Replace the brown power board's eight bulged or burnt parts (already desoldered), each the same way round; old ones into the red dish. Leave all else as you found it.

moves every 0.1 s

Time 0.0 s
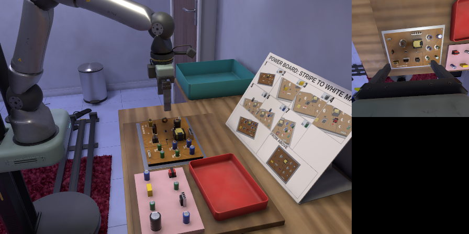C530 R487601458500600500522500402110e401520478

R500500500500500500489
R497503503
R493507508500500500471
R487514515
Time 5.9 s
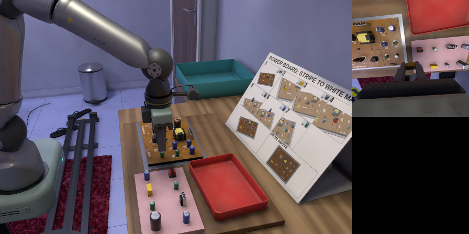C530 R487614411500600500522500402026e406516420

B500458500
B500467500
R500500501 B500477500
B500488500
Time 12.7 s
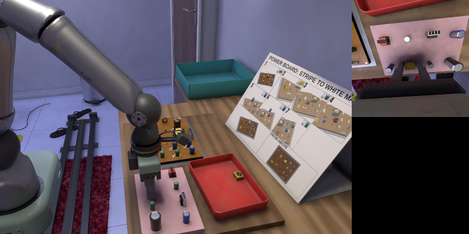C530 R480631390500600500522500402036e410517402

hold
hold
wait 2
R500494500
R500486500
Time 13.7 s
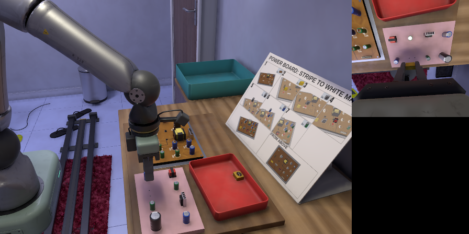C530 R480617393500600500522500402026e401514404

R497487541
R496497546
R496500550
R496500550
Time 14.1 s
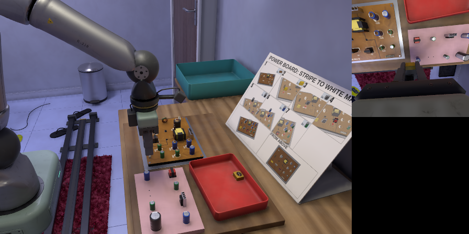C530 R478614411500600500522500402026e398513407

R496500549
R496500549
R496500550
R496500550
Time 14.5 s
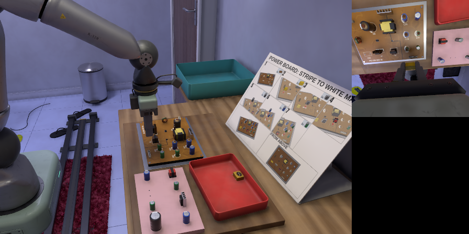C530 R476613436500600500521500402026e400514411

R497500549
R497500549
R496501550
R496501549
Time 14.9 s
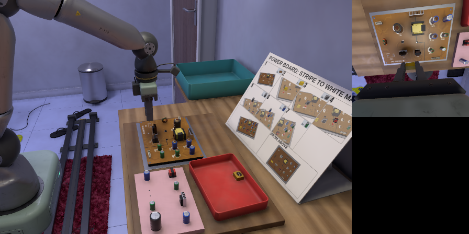C530 R475614458500600500521500402026e405516417

R497505544
R497510536
R498513523
R499513509
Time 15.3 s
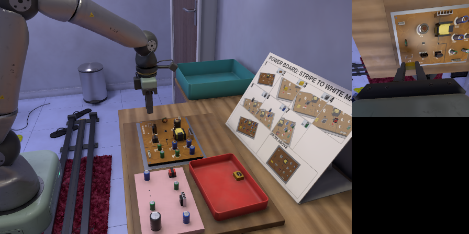C530 R473617474500600500522500402026e410518423

R500508502
hold
hold
hold
hold
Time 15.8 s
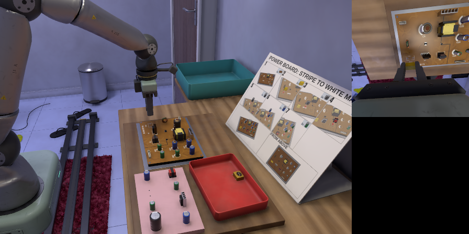C530 R473619475500600500522500402026e411519423

R500504500
R500509500500499500500
R501513500
R501515500500499500500
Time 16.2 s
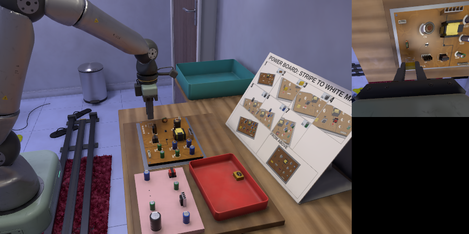C530 R473623474500600500522500403026e413520424

R500513500
R499511499
R500507500
R500504500
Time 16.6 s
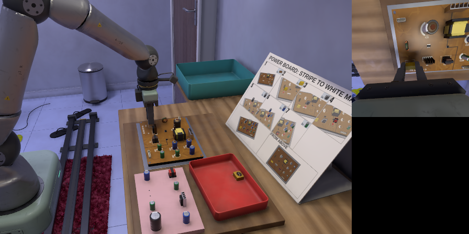C530 R473628474500600500523500403026e415521425

R500502500
hold
hold
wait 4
R500501501
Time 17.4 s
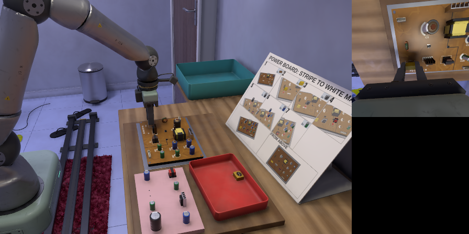C530 R473629474500600500523500403026e415521425

R500502501
R500503500
R500504500
R500504500
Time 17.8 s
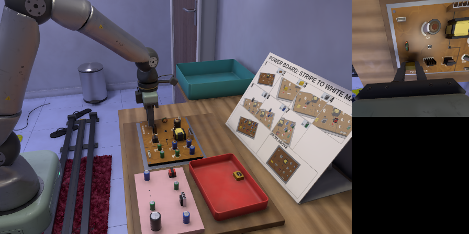C530 R473630475500600500523500403026e416521426

R500504500
hold
hold
hold
R500500500500500500511
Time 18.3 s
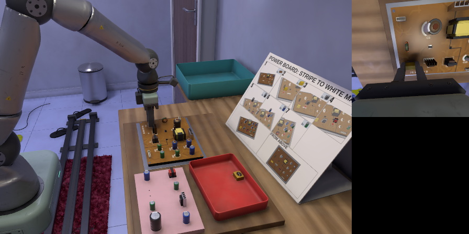C530 R473631475500600500523500403026e416521426

hold
hold
hold
R500496500
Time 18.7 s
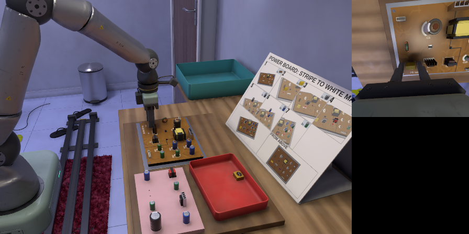C530 R473631475500600500523500403037e416521426

R500489500
R501479498
R502468495
R505469486
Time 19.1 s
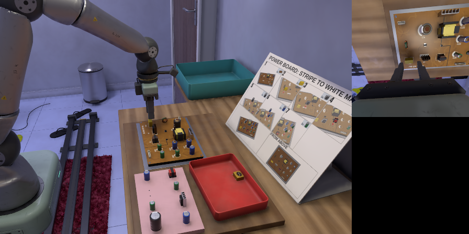C530 R474620473500600500523500403037e412519424

R511482472500501500500
R512497470
R507507481
R503509492
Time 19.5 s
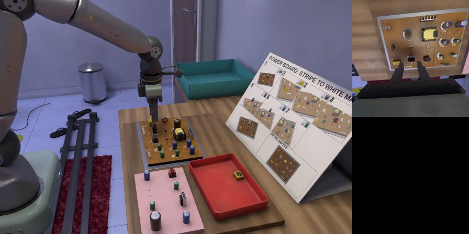C530 R478619463500600500522500402037e410518419

R501505497
hold
hold
R500500500
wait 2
R500505500
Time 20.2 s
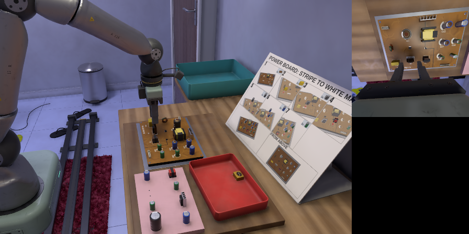C530 R478620462500600500522500402037e411518420

R500511500500501500500
R500517500
R500519500
R500517500
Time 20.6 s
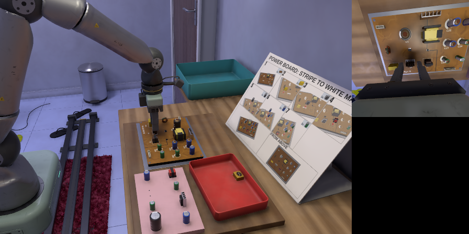C530 R478627462500600500521500402037e414519421

R500513500
R500509500
R500505500
R500502500
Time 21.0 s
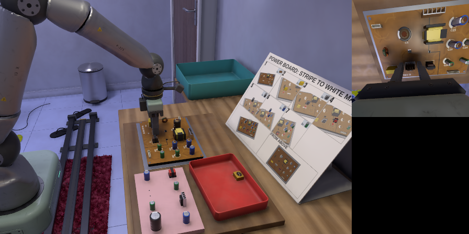C530 R478631462500600500521500402037e416520422

hold
R500500500500500500485
R500500500
hold
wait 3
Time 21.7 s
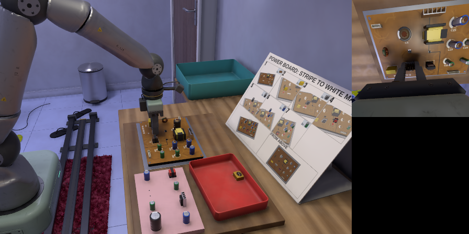C530 R478631462500600500521500402024e416520422

R500493500
R500485500
R500475499
R503467497
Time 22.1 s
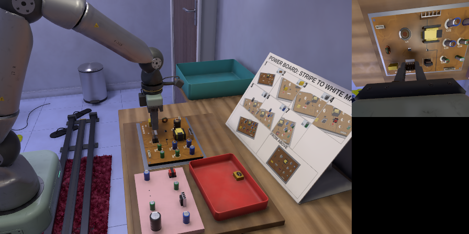C530 R478626462500600500521500402024e413519420

R509469486500499500500
R517477474
R524489465500499500500
R527498461500498500500
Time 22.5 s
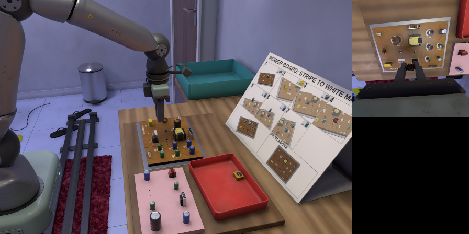C530 R485614452500600500523500403024e411518416

R528502459
R528502459500499500500
R528502458500498499500
R528502458
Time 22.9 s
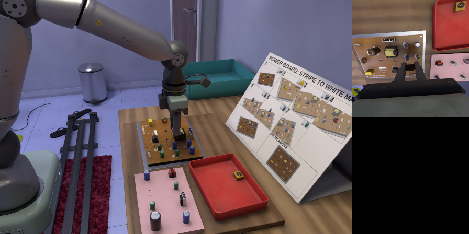C530 R498615433500600500525500403024e417520412

R528502459499499500500
R528503459499499500500
R528502459500498500500
R527503459
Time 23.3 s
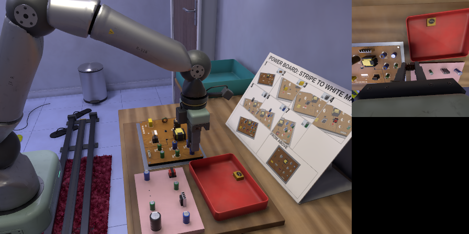C530 R509616417500600500527500404024e427524407

R525509463500499500500
R521516469500499499500
R513523480
R506527491
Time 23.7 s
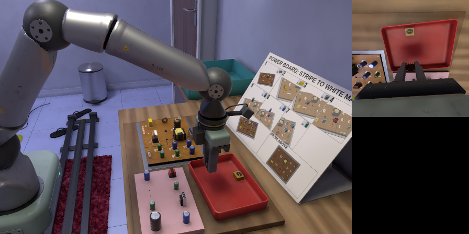C530 R519623401500600501529501404024e435530403

R503524497
R501517499
R499510500
R499505500
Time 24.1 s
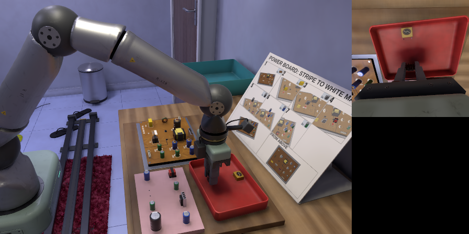C530 R520631400500600500529500404024e438532402

hold
hold
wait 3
R500500501
hold
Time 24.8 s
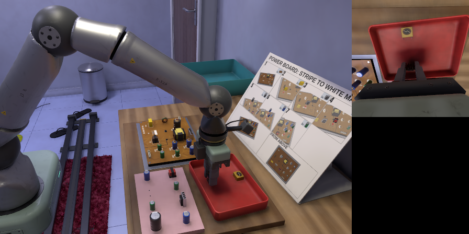C530 R520631401500600500529500404024e439532402

hold
hold
R500500500500499500512
hold
hold
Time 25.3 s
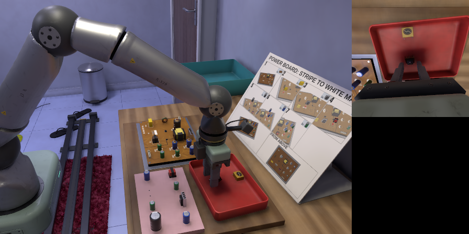C530 R520631401500600500530500405036e439532402

hold
R500497500
R500491500
R500481500
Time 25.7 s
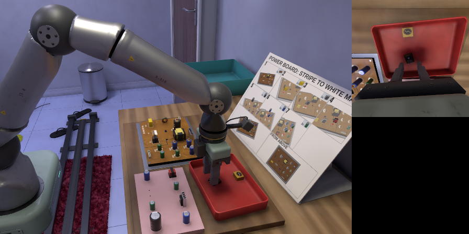C530 R520628401500600500530500405036e438532402

R500472500
R494469494500501500500
R485472485500502500500
R477480476500503501500
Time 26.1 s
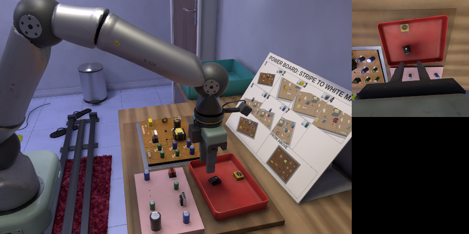C530 R515615396501600500528500404036e431527402

R472491470500504501500
R470500468500504500500
R472504471500503500500
R480508479500502500500
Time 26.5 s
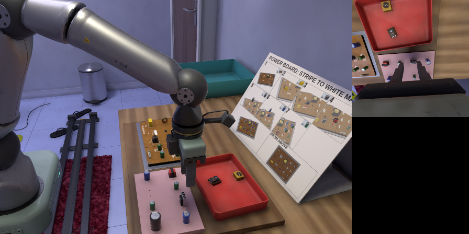C530 R504615384500600500523500403036e422522398

R489511488500502500500
R496510495
R499506499
R500503500
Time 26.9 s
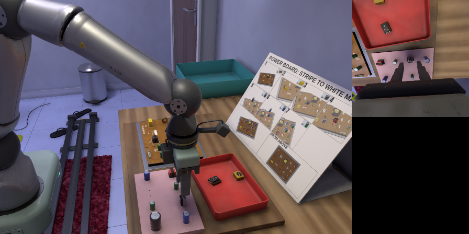C530 R501619381500600500521500402036e421521397

hold
hold
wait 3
R500505500
R500511500
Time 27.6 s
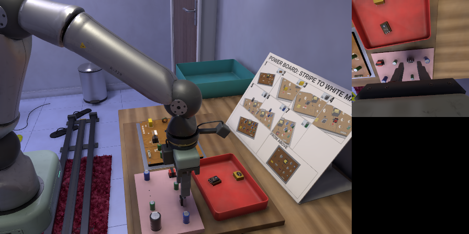C530 R501620381500600500521500402036e421522397

R500516500500499501500
R500519500
R500517500
R500513500
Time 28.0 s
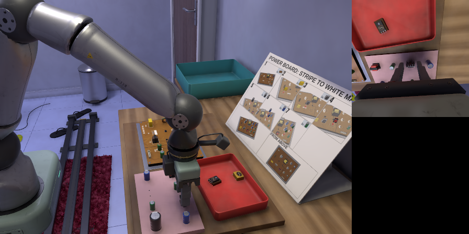C530 R501628381499600500522500402036e425524397

R500509500
R500506500
hold
hold
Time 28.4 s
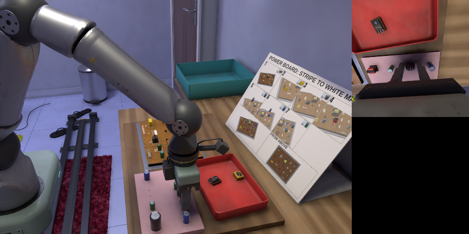C530 R501631381500600500522500402036e426524396

R500500500500500499486
hold
hold
hold
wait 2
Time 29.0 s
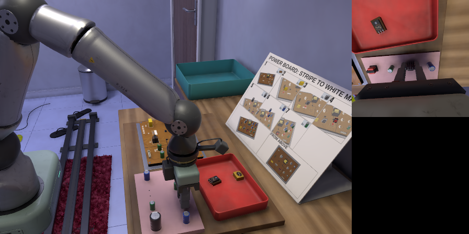C530 R501631381500600500522500402024e426524396

R500493500
R500485500
R500475501
R499468504
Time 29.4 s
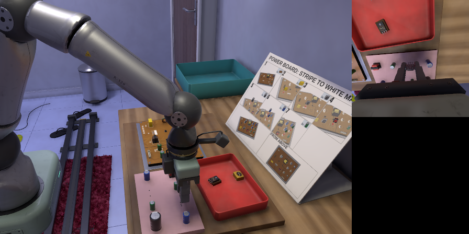C530 R501624381500600500522500402024e423523397

R495468516
R491475529
R489487540
R488496545
